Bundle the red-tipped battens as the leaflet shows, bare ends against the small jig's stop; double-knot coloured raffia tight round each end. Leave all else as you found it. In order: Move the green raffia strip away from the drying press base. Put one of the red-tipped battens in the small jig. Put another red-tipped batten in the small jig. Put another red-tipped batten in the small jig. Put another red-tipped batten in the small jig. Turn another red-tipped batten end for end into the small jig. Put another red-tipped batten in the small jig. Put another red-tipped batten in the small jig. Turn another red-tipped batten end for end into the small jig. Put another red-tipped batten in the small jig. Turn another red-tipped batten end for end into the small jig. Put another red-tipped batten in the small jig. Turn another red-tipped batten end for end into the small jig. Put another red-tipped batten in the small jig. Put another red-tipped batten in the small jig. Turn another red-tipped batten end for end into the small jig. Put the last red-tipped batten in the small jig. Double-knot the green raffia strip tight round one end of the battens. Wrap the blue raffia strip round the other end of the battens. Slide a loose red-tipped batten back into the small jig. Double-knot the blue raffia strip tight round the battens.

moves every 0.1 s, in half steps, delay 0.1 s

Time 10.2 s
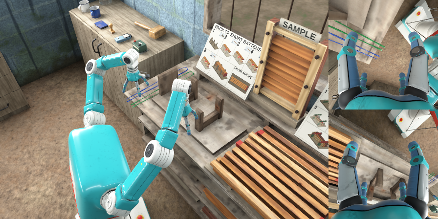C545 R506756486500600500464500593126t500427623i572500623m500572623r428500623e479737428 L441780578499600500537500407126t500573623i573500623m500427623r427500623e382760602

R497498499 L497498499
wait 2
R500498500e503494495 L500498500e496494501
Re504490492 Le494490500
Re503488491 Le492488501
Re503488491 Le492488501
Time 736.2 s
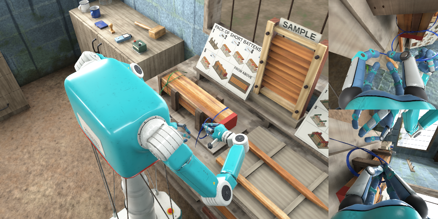C545 R535777496436524573536425556000t500497623i506500628m500504627r493500625e534756395 L510798499585553496541440569027t500520623i520500623m500480623r480500623e441743565

L509504495t500502500i502500500m500498500r498500500
L520510489
L525512486
L525514486
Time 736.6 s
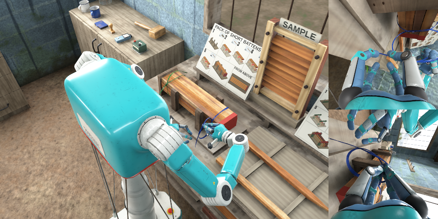C545 R535777496436524573536425556000t500497623i506500628m500504627r493500625e534756395 L513799498585553496541440569030t500522623i521500623m500479623r479500623e442744563

L524514488
L522510489
L515506493
hold
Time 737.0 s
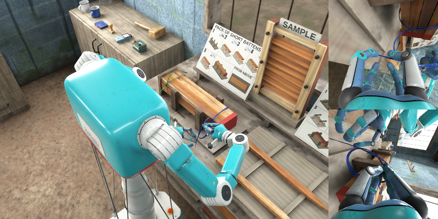C545 R535777496436524573536425556000t500497623i506500628m500504627r493500625e534756395 L518803495585553496541440569031t500522623i522500623m500478623r478500623e445745558

hold
hold
L508504499
L518510498
L522510497
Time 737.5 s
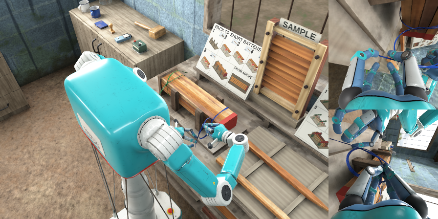C545 R535777496436524573536425556000t500497623i506500628m500504627r493500625e534756395 L519803495585553496541440569031t500522623i522500623m500478623r478500623e446746557

L520510498
L513506500
hold
hold
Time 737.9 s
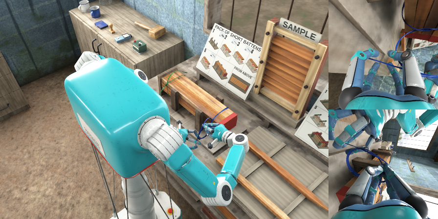C545 R535777496436524573536425556000t500497623i506500628m500504627r493500625e534756395 L523806495585553496541440569031t500522623i522500623m500478623r478500623e447746555

hold
Lt500494500i495500500m500505500r505500500
hold
Lt500494500i495500500m500505500r505500500
Lt500494500i495500500m500506500r506500500
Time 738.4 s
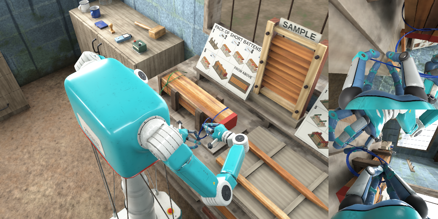C545 R535777496436524573536425556000t500497623i506500628m500504627r493500625e534756395 L523806495585553496541440569022t500517624i518500623m500481623r482500623e447746555

Lt500494500i495500500m500505500r506500500
Lt500494500i495500500m500506500r506500500
Lt500494500i494500500m500506500r506500500
Lt500494500i494500500m500506500r506500500
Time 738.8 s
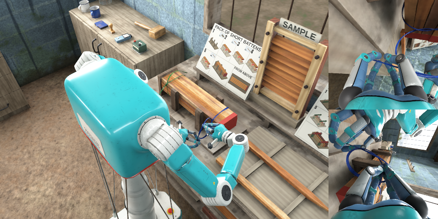C545 R535777496436524573536425556000t500497623i506500628m500504627r493500625e534756395 L523806495585553496541440569010t500510624i513500623m500487624r488500624e447746555

Lt500494500i494500500m500506500r506500500
Lt500495499i494500499m500506499r507500499
Lt500496499i493500499m500506499
Lt500495497i494500497m500506497r507500496
Lt500493497i492500496m500507496r509500495
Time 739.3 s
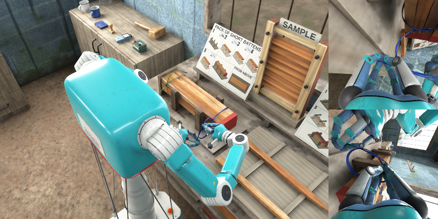C545 R535777496436524573536425556000t500497623i506500628m500504627r493500625e534756395 L523806495585553496541440569000t500506625i509500625m500493624r492500625e447746555

Lt500485491i481500487m500519488r521500487
Lt500477484i470500477m500529477r531500476
Lt500474480i466500471m500533471r536500469
Lr535500469
hold
Li468500472
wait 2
Lt500478483i471500476m500528476r531500474
Lt500491492i485500488m500514489r516500487
Lt500507498i504500498m500494498r496500497
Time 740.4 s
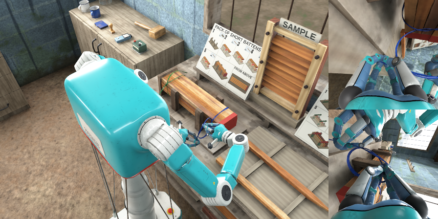C545 R535777496436524573536425556000t500497623i506500628m500504627r493500625e534756395 L523806495585553496541440569000t500504624i506500623m500495623r494500624e447746555

Lt500513499i511500500m500487500r489500499
Li512500501m500486501
Lt500508501i508500501m500491502
Lt500503501i504500501r496500501
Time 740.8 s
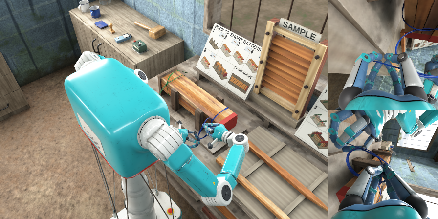C545 R535777496436524573536425556000t500497623i506500628m500504627r493500625e534756395 L523806495585553496541440569015t500515622i514500622m500486622r486500622e447746555

hold
hold
hold
L491492499
L485488499
